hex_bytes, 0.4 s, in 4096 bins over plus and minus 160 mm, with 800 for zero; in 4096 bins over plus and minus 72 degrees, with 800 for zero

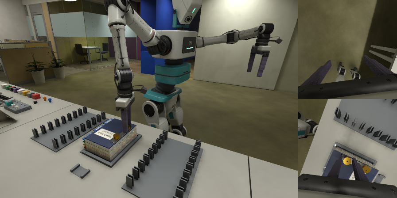R -101 417 653, 0 100 0, -19 0 -98, 39. L 686 211 1000, 0 100 0, -14 0 -99, 128. Base. Camera 512, 0 38 93, 100 -1 0

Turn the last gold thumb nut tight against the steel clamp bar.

8008028038087FB2DFB2F800800800800800800000800800800
